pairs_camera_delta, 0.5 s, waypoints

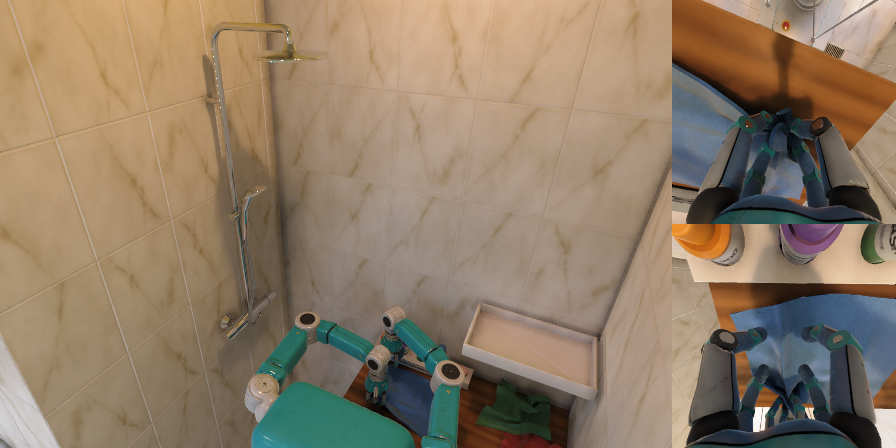R 213 531 1648, 0 87 50, 29 47 -83, 52, tips 0 -33 123, 33 0 123, 0 33 123, -33 0 123. L 147 646 1545, 1 87 49, -81 30 -51, 10, tips 0 11 123, 14 0 123, 0 -12 124, -12 0 123. Base. Camera 1357, 0 -87 -49

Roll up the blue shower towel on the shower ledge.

R: position x=+0 y=+0 z=+0 grip=+1 thumb thumb_x=+0 thumb_y=+0 thumb_z=+0 index index_x=+0 index_y=+0 index_z=+0 middle middle_x=+0 middle_y=+0 middle_z=+0 ring ring_x=+0 ring_y=+0 ring_z=+0 | L: position x=-25 y=-5 z=-7 rotation rx=-0.1 ry=+5.1 rz=+2.7 grip=-9 thumb thumb_x=+0 thumb_y=-17 thumb_z=-11 index index_x=-26 index_y=+0 index_z=-17 middle middle_x=+0 middle_y=+28 middle_z=-19 ring ring_x=+26 ring_y=+0 ring_z=-18
